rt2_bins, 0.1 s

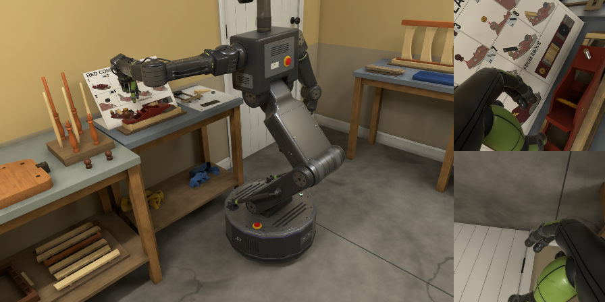R 181 -361 435, 81 -59 4, 15 13 -98, 70, tips 15 5 124, 24 89 125, 6 90 126, -10 40 66, -22 39 60. L 454 456 908, -2 1 -100, -82 57 2, 41, tips 15 -19 124, 24 -75 125, 6 -75 125, -10 -40 66, -21 -39 60. Base. Camera -1033 1173 1443, 67 -57 -48, -68 -73 -7

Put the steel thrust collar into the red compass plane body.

0 128 128 128 128 128 128 70 128 128 128 128 128 128 128 128 128 128 128 128 128 128 128 131 105 126 128 128 144 145 128 128 128 128 128 128 128 128 128 128 128 128 128 128 128 128 128 128
